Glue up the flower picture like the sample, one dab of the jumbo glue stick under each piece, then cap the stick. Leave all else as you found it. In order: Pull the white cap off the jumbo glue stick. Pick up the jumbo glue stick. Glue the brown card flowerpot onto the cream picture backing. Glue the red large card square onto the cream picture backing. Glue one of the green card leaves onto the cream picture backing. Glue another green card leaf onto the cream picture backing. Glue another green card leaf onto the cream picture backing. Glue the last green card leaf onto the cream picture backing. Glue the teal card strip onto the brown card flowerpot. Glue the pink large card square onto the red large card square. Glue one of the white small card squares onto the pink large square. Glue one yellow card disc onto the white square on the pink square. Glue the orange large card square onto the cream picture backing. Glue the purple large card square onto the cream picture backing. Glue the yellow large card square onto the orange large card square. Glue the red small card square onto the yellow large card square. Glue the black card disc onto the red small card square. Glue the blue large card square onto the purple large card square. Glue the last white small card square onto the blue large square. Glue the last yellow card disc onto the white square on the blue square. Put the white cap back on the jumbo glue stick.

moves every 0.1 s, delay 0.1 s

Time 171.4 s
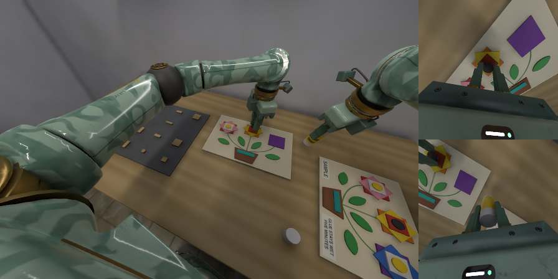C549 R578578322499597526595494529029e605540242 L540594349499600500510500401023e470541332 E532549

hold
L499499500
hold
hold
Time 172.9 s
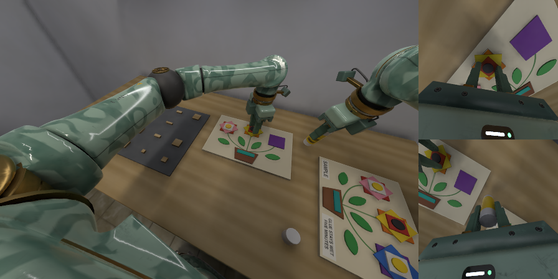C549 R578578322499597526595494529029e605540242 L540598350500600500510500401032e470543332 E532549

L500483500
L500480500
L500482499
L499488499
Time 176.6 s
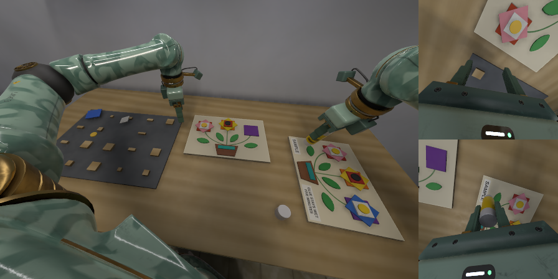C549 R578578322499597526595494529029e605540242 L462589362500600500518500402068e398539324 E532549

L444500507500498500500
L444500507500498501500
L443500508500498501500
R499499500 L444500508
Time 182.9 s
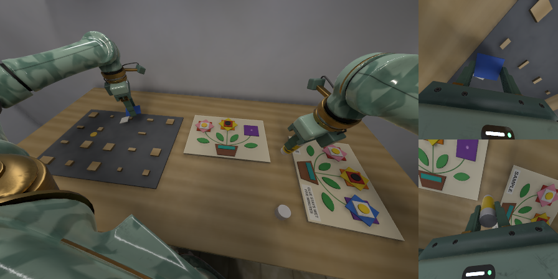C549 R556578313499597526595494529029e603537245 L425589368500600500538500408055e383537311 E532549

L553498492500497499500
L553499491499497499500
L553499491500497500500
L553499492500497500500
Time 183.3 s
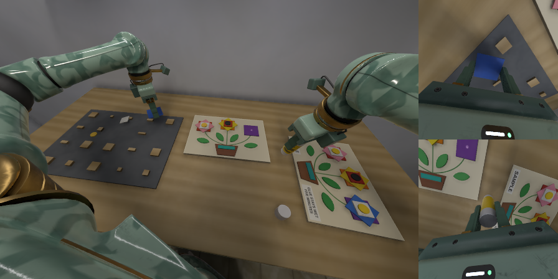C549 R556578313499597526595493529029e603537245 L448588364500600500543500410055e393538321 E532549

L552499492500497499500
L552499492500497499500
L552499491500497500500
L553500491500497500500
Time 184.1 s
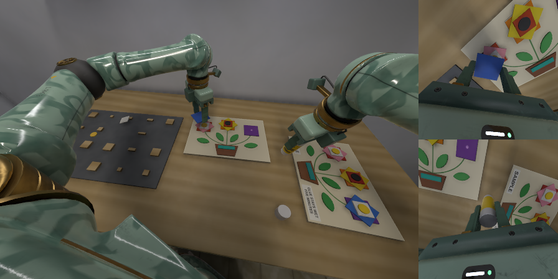C549 R556578313499597526595493529029e603537245 L494589357500600500551500414055e428539337 E532549

L552499492500497500500
L552502492500497500500
L552504492501497499500
L550507492501497499500
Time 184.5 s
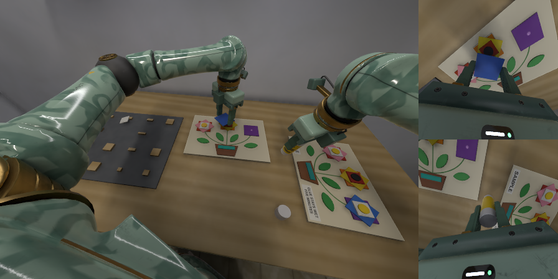C549 R556578313499597526595494529029e603537245 L517589353499600499555500417055e450538337 E532549

L546510493500497499500
L538511495500497499500
L529511495
L516509497501499500500
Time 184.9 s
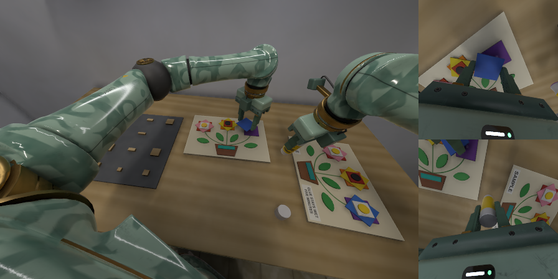C549 R556578313499597526595494529029e603537245 L536594350500600499559499419055e466540334 E532549

L508506499
hold
L500500500
L499499500500500499500
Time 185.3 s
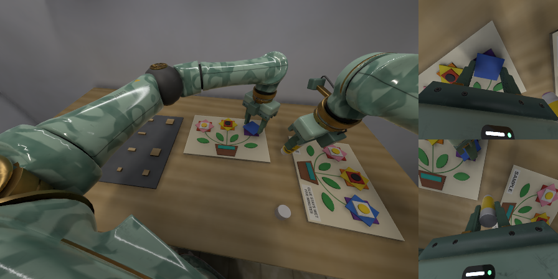C549 R556578313499597526595494529029e603537245 L539596350500600500559500420055e469541333 E532549

hold
hold
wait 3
L499499499
hold
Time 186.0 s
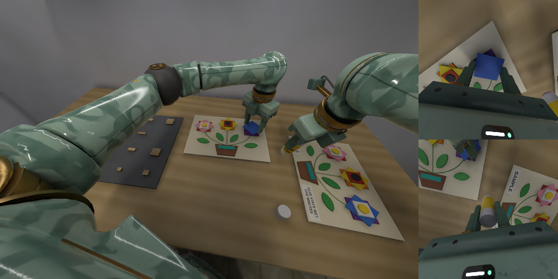C549 R556578313499597526595494529029e603537245 L539596350500600500559500420055e468541333 E532549

hold
L500499499
hold
L500500499
L499505500
L498509500500499500500
L498508500
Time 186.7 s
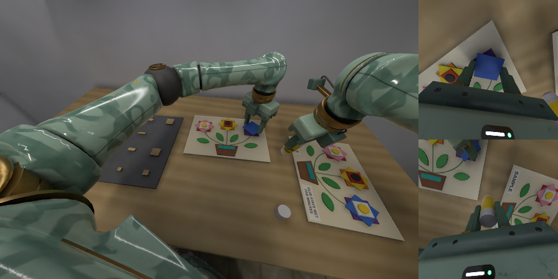C549 R556578313499597526595494529029e603537245 L539597350500600500559500420055e468542333 E532549

L499504500500500500509
hold
L500500499
hold
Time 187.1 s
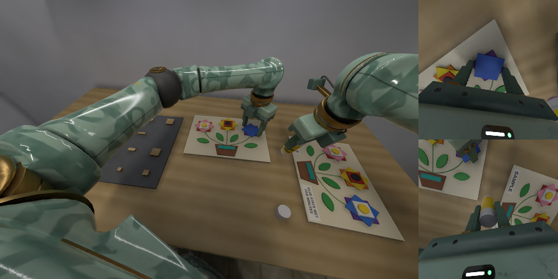C549 R556578313499597526595494529029e603537245 L538599350500600500560500420064e468543333 E532549

hold
L500492500
L498485500
L491481500501501499500
L481482501501503499484
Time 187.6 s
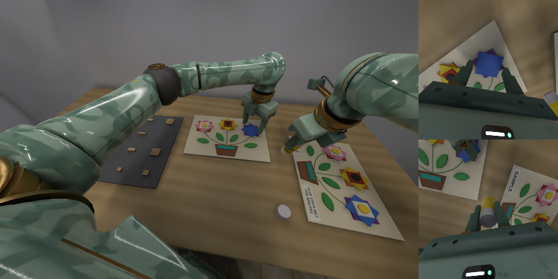C549 R556578313498597526595494529029e603537245 L537594350501600500559500420064e466541334 E532549

L466484504500504498500
L454488505500505498500
L446491505500506497500
L443494505500506497500
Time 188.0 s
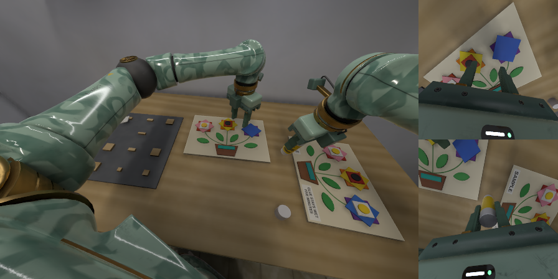C549 R556578313498597526595494529029e603537245 L519589352505600501553498415048e446539338 E532549

L444498506500506498500
L443500506501506498500
L444500506501506498500
L444500506501506498500
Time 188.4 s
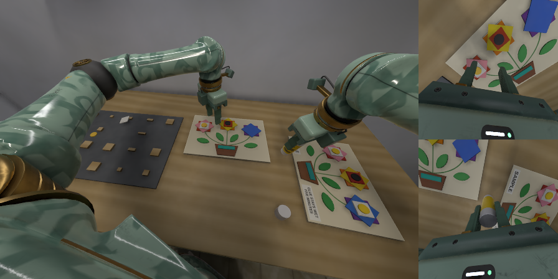C549 R556578313498597526595494529029e603537245 L498588355509600502547498412048e427540336 E532549

L444500506500506498500
L444500506500506498500
L444500506501506498500
L444500506502506498500
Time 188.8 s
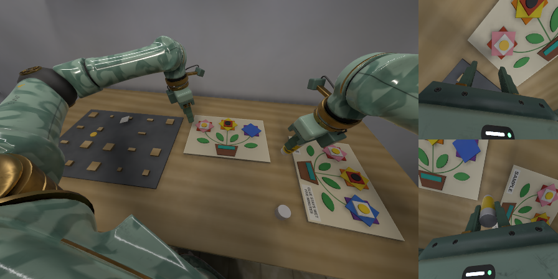C549 R556578313499597526595494529029e603537245 L471588358513599502537497407048e399541325 E532549

L444499505501506498500
R499499501 L444499505501506497500
R496499507 L444500506501505497500
R491499516 L444500507502505498500
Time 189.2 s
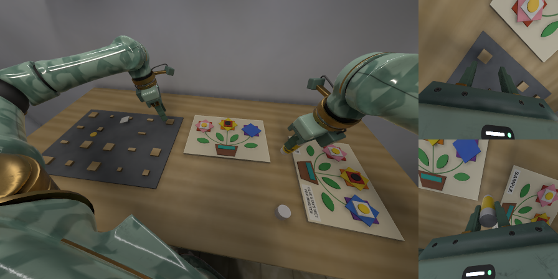C549 R555578315499597526595494529029e602537246 L447588361518598502529497404048e383538312 E532549

R483500530 L445501506502506498500
R477501542 L444502506502506498500
R474503547 L445505506502506498500
R473505548 L447507505502506498500
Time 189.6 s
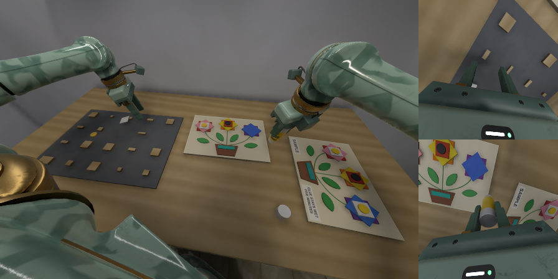C549 R547579331499597525595494529029e589537259 L423590364521598503520499402048e375533300 E532549

R477506541 L455507504502505498500
R482505532 L465506504502505498500e495501491
R488504521 L477505502
R494503511 L488504501501502500500
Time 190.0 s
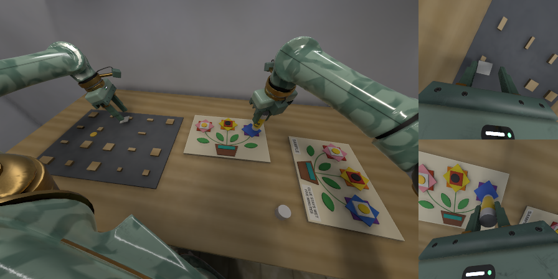C549 R539581345499597525595494529029e572538267 L407592366525597504513500401048e372533295 E532549

hold
R500500500
hold
hold
hold
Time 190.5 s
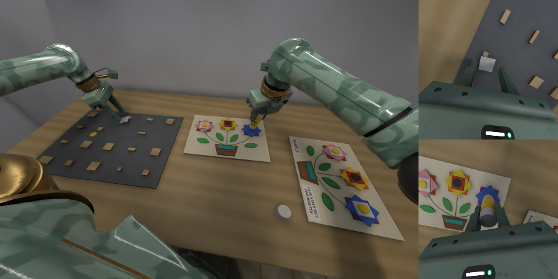C549 R538582346499597526595494529029e571538268 L406593366525597504513501401048e372533295 E532549

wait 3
L499503500499500501497
L499506501499501502500
R500503500 L499509501
R500507500 L500510501500501502500
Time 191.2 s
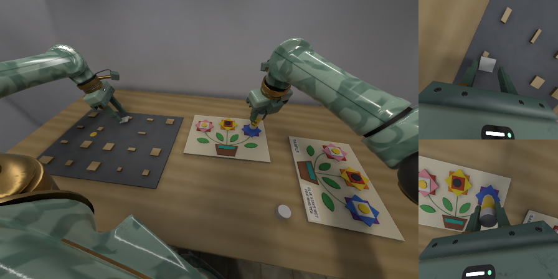C549 R538582346499597526595494529029e571539268 L406595367523597502512500401045e373533297 E532549

R500509499 L501510500
R500508499 L502508500
R500505500
hold
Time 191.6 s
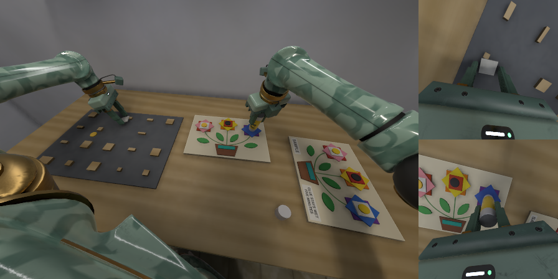C549 R538585347499597526595493529029e571541268 L406599367522598502511500401045e373533298 E532549

hold
L500500500500500500488
hold
hold
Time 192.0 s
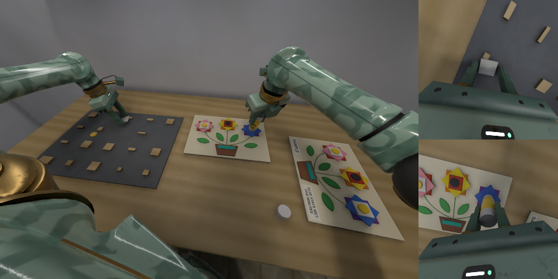C549 R538586347499597526595493529029e571541268 L406599367522598502511500401035e373534298 E532549

hold
L500500500500500500497
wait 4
L500500501
hold
hold
hold
R500495500 L500493500
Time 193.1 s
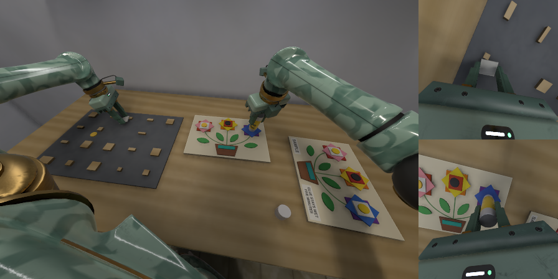C549 R538586347499597526595493529029e571541268 L406599367522598502511500401035e373534298 E532549

R501488499 L502486500
R506484495 L508482498
R514485490 L517481497500501501500
R526489483 L531484495500502502500
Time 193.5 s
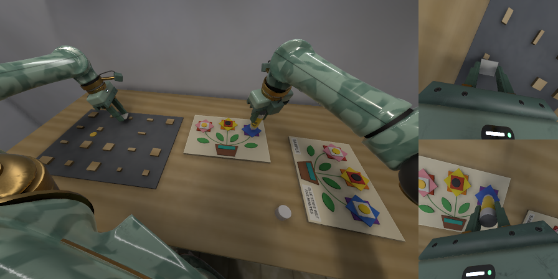C549 R540581345499597526595493529029e575538266 L409593367521598502511500401035e374533298 E532549

R537492477 L543488494500503502500
R542494473 L549492494500503502500
R544496472 L551495494500503502500
R544498473 L552497493500503502500
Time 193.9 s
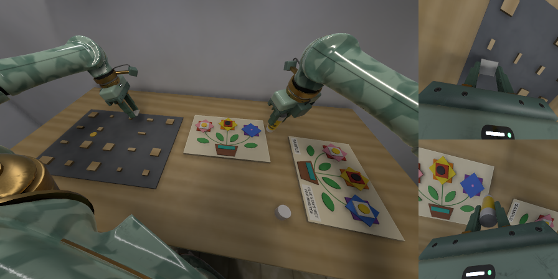C549 R556578335499596527595493529029e592538256 L427589365518598502507501400035e378535305 E532549

R542500474 L552499493500503502500
R537500476 L552499493500503502500
R529500481 L552499494500502502500e526505528
R518499488 L552499494500502502500e531505529
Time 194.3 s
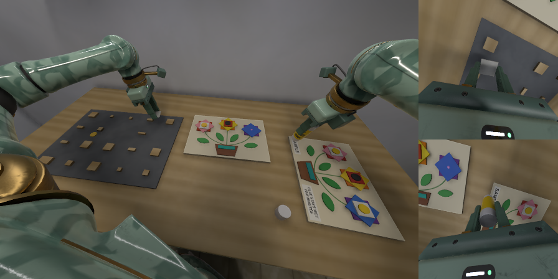C549 R573578325499596526595494529029e604540245 L450588362514599501503501400035e388539317 E532549

R509499494 L551499494500503502500e534506528
L551501493500503502500
L551499493500503502500
L551499493500503502500
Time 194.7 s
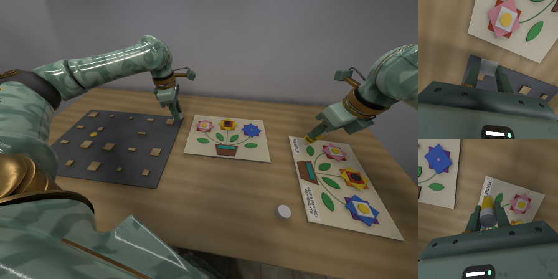C549 R576578323499597526595493529029e605540243 L472589359511599501499501400035e404541328 E532549

L551499494500503502500
L552499493500503502500
L552499493500503502500
L550499493501503502500
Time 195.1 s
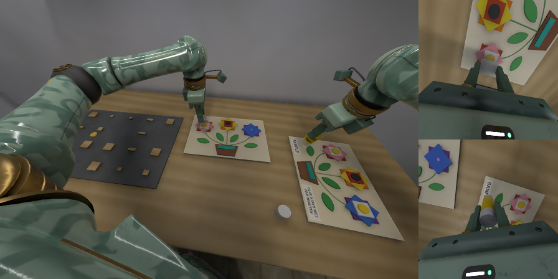C549 R576578323499597526595493529029e605540243 L495589356507600500494500400035e425542336 E532549

L551499493501503502500
L551501493500502502500
L551504494500502502500
L549507494500503501500
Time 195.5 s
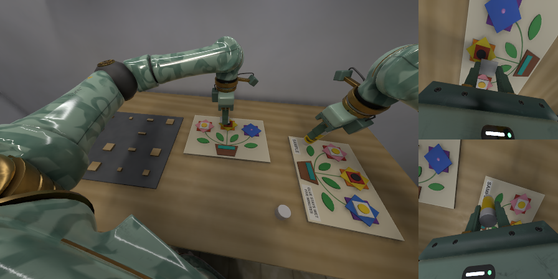C549 R576578323499597526595493529029e605540243 L514589353504600500491500400035e442541338 E532549

L546509494500503501500
L537510495501502501500
L527510497501502501500
L515508499
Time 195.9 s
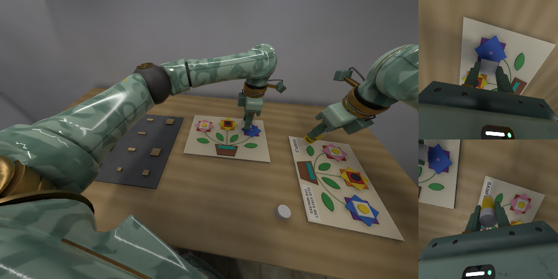C549 R576578323499597526595494529029e605540243 L535593350500600500487500401035e466543334 E532549

L508505499
L503502499
hold
hold
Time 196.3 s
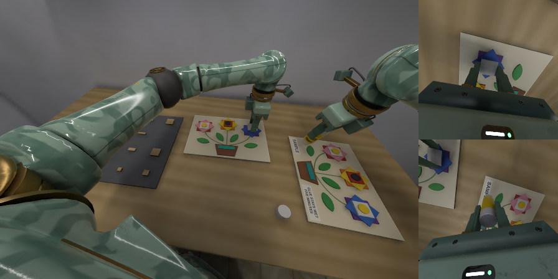C549 R576578323499597526595494529029e605540243 L539595350500600500486500401035e468543333 E532549

hold
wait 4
L499499499
hold
hold
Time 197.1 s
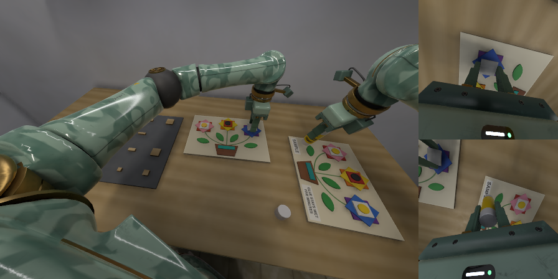C549 R576578323499597526595494529029e605540243 L538595350501600500486500401035e468544333 E532549

hold
L500504499500501501500
L501509499
L501509499500501500500
L500504499500501499509
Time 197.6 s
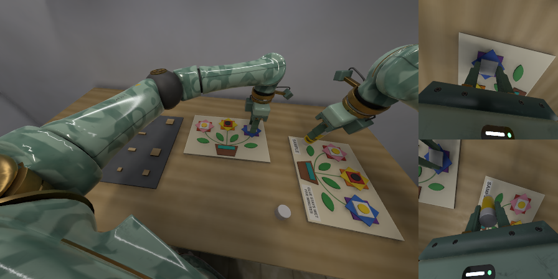C549 R576578323499597526595494529029e605540243 L539598350500600500485500401035e469545332 E532549

R500499499 L499501499
L499500500500500500500
hold
L500500500
